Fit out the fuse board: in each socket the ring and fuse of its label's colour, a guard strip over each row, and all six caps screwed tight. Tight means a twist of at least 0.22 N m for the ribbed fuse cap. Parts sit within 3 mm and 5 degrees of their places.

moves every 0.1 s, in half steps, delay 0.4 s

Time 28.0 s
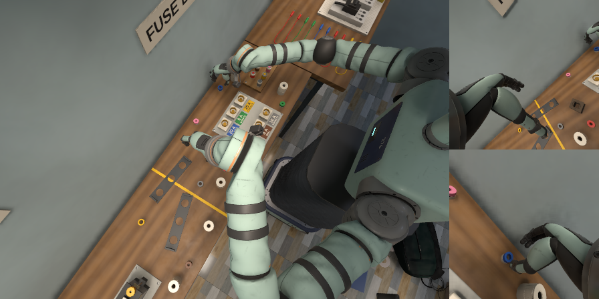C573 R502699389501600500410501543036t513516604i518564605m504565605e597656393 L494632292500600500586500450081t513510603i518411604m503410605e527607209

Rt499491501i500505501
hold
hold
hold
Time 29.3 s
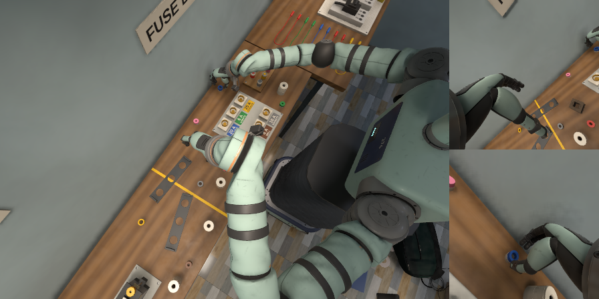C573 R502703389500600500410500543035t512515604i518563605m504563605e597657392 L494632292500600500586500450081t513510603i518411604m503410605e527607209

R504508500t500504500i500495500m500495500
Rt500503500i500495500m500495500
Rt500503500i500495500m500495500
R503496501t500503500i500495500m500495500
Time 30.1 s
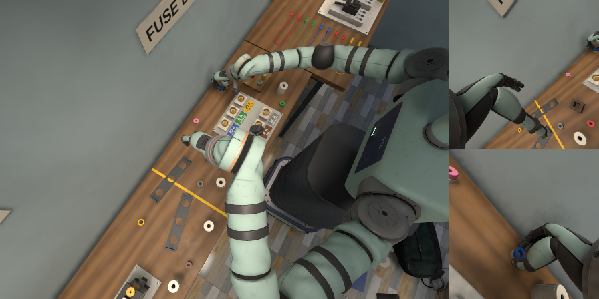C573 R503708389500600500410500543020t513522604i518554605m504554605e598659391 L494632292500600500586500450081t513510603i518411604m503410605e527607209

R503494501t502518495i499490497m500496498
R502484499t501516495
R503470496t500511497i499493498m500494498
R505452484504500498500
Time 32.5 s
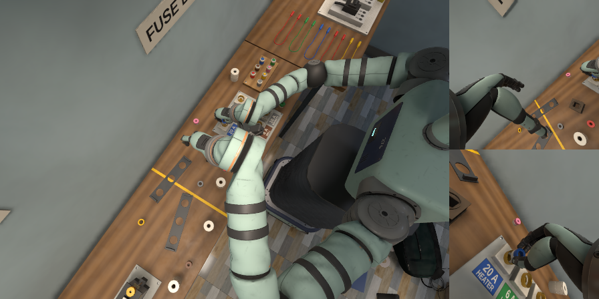C573 R507697343506599514409500542016t513523604i518551605m503552605e587659372 L494632292500600500586500450081t513510603i518411604m503410605e527607209

R504498503
R504500503500500504500
R504502503
R503502501499500503500
R502502499
R501502497
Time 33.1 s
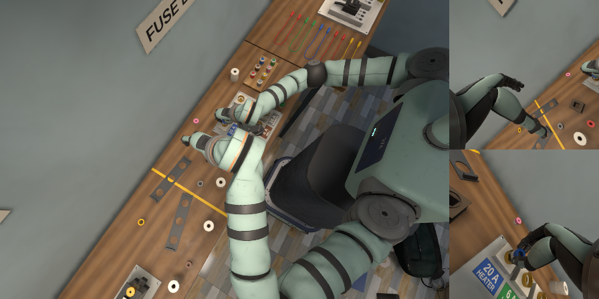C573 R507697343505599514409499542016t513523604i518551605m503552605e587659372 L494632292500600500586500450081t513510603i518411604m503410605e527607209

R504502498496500502500
R505502502491500505500t500513497
R506504506485500506500t500514496i499493498m501495498
R506508506483500507500t501516495i499492497m501494498
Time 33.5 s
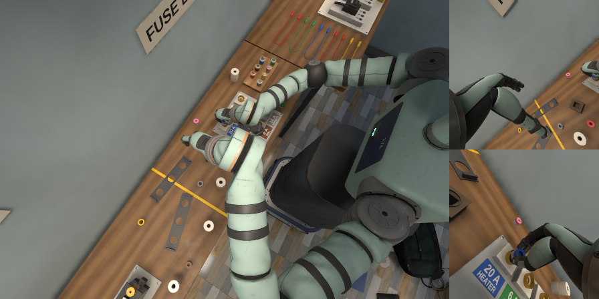C573 R507699343504599513409498542016t513523604i518551605m503552605e587660372 L494632292500600500586500450081t513510603i518411604m503410605e527607209

R506508506484500508500t501517495i499491497
R505502504t500512497i500495498m500495498
R504498503496500502500
hold
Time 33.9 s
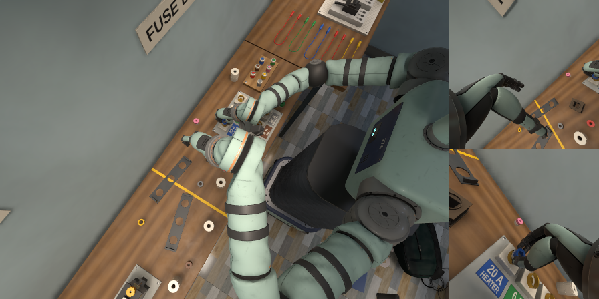C573 R507700344499600503409498542015t512523604i517551605m504552605e590662375 L494632292500600500586500450081t513510603i518411604m503410605e527607209

hold
Rt500508498i500496499m500497499
R503500501t500502500i500499500m500499500
Rt500499500i500501500m500501500
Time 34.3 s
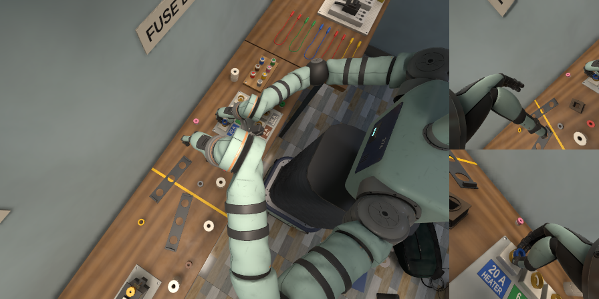C573 R507701344498600499409498542016t512523604i518551605m503552605e591663377 L494632292500600500586500450081t513510603i518411604m503410605e527607209

Rt500499500i500502500m500502500
Rt500499500i500502500m500503500
Rt500498500i500503500m500504501
Rt500500499i500502500
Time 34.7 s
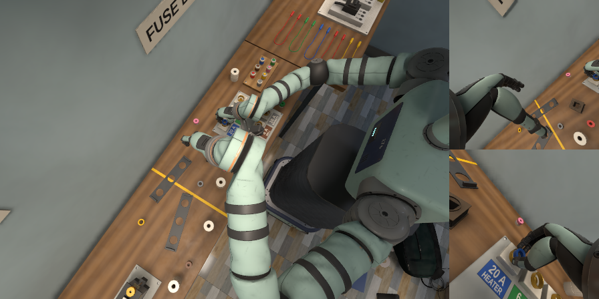C573 R507701344498600500409498542018t512521605i518552605m503553605e591663377 L494632292500600500586500450081t513510603i518411604m503410605e527607209

R503488501t500494499i500508500m500510501
R504474503500498500500i500508500m500510500
R517468507500492500500t501496500i500507500m500506500
R534472513500484500500
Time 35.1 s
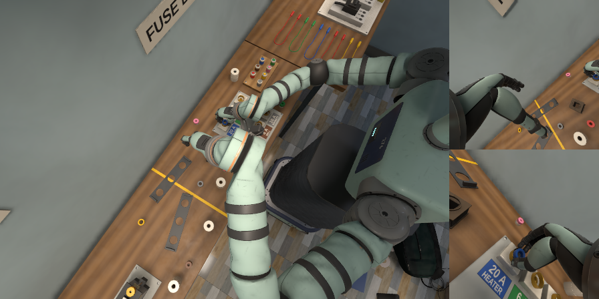C573 R507701344498600500409498542023t512520604i518555605m503556605e591663377 L494632292500600500586500450081t513510603i518411604m503410605e527607209

R558482524500478500500e538504559
R579490533500472500500
R592496537499468498500
R596498540501466497500
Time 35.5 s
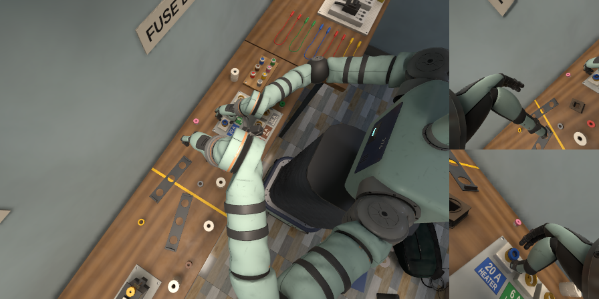C573 R512695346498600500406498534035t513515604i518562605m503563605e594663382 L494632292500600500586500450081t513510603i518411604m503410605e527607209

R596500540501466497500
R596498540501466497500
R596498540501464497500
R596498540499464498500
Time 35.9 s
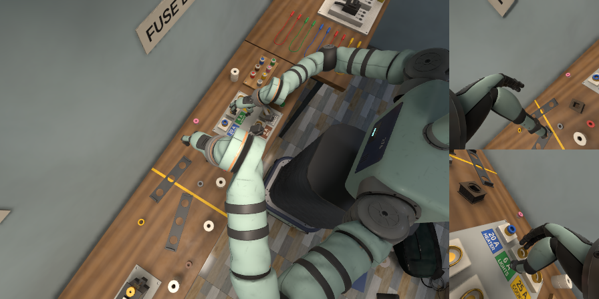C573 R532695354498600500401498510035t513515604i518563605m503563605e609665398 L494632292500600500586500450081t513510603i518411604m503410605e527607209

R596498540499466498500
R595498538501468497500
R583500533501470497500
R570504529499474498500
